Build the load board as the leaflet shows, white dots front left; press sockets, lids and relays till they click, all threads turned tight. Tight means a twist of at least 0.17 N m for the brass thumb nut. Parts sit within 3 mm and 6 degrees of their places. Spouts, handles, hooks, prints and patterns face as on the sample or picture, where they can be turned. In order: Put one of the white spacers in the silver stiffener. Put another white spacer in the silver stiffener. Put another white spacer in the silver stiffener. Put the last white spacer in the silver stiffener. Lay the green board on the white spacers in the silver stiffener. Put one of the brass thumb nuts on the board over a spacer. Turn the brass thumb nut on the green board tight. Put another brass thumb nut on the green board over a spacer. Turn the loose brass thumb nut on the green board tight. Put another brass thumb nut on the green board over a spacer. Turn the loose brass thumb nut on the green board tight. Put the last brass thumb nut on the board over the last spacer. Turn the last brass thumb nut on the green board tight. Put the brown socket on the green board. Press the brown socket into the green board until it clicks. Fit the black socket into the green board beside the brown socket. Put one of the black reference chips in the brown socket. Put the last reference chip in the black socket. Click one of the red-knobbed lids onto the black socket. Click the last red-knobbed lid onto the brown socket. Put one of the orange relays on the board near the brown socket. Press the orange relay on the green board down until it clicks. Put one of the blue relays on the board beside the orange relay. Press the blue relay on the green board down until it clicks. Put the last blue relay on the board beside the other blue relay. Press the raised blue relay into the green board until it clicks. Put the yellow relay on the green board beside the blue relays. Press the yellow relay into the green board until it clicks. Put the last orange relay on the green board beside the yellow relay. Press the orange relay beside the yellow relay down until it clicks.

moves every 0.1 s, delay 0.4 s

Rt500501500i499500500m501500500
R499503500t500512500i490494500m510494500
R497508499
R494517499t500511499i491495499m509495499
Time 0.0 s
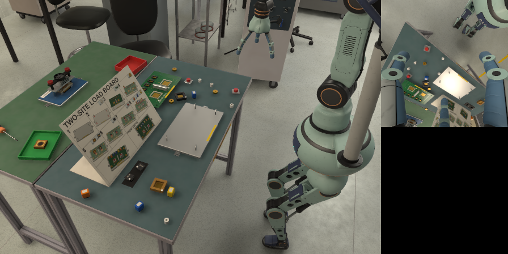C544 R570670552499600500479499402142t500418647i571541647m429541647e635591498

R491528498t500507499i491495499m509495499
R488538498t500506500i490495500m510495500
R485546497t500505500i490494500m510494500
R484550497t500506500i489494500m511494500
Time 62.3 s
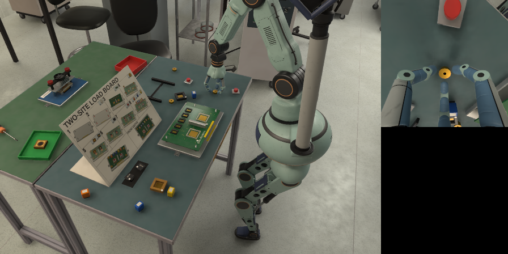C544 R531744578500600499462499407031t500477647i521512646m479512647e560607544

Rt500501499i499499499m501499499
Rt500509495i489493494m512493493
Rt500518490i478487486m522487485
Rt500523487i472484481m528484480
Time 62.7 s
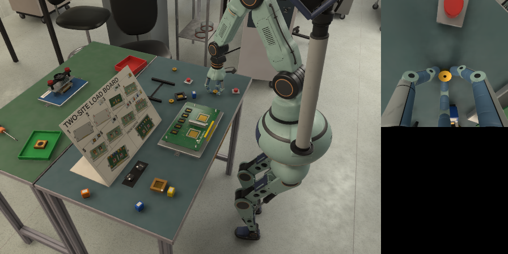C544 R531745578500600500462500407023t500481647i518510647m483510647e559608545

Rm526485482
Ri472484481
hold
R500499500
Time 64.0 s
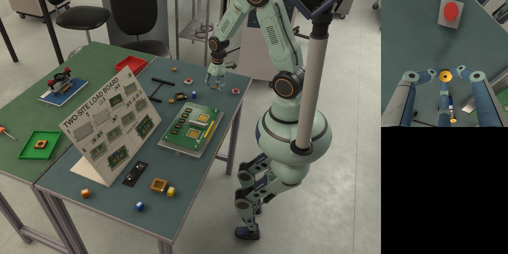C544 R531734575499600500471500404019t500484645i517510646m486508645e567601536

R497499452499460500500
R498501453499461500500
R498502457499465500500
R498503466499472500500
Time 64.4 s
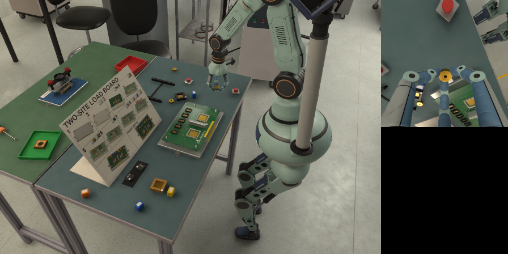C544 R531727557499600501521501402019t500484645i517510646m486508645e575596525

R499505474499478500500t500520489i472483480m526488483
R499506483499486500500
R499506491499493500500
R500504496500497500500
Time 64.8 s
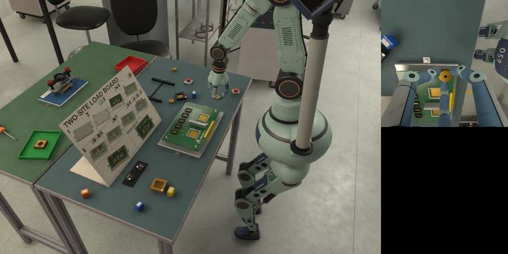C544 R530728537500600500570500429019t500484645i517510646m486508645e577595520

R500501499500499500500
R500500500
hold
Ri471485480
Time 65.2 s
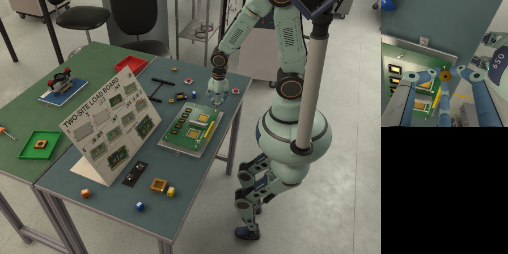C544 R529730531500600500582500443019t500484645i517509646m486508645e575595519

hold
hold
hold
hold
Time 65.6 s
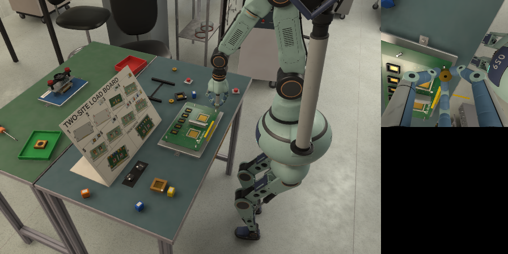C544 R529731531500600500582500443019t500484645i517509646m486508645e575595519

R500501500
R499503500
R499505500
R499506499
R499505499
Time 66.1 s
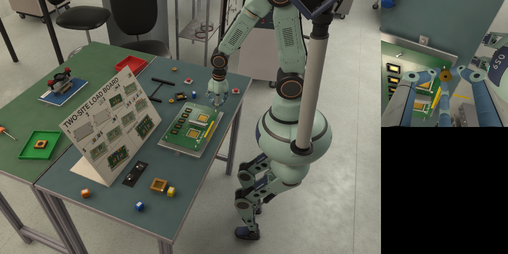C544 R529731531500600500582500443019t500484645i517510646m486508645e575595519

R499505500
R499505500
R499505500
R500505500
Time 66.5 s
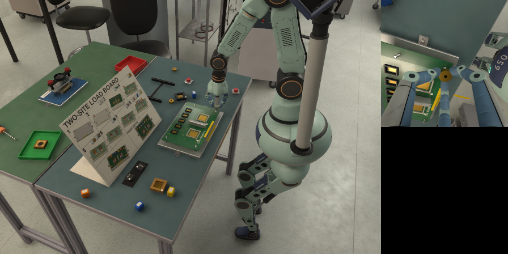C544 R529733531500600500582500443019t500484645i517510646m486508645e572596520

R500505500t501520489i470484479m525488484
R500505500
R500505500
hold
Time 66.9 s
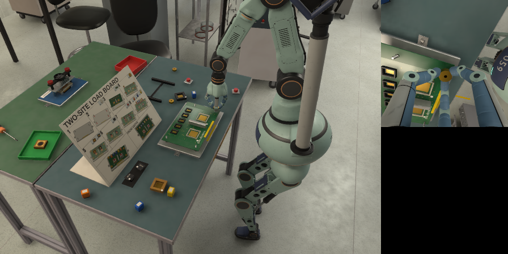C544 R529736531500600500582500443019t500484645i517510646m486508645e570597520

hold
hold
R501502500500524500500
R501502500500548500500
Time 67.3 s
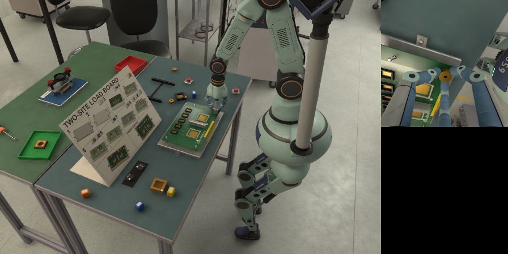C544 R528737531500600500582500443019t500484645i516510646m486509645e568598521

R501501500500557500500
R501501500500557500500
R502502500500558500500
R502502500500558500500
R502501500500558500500
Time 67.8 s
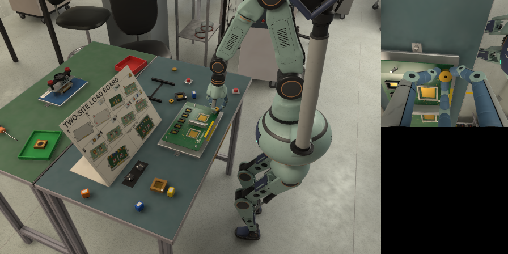C544 R528737531500600500549500413019t500484645i517510646m486508645e568598521

R501501500500558500500
R501502499500558500500
R501502499499558500500
R500501499499558500500
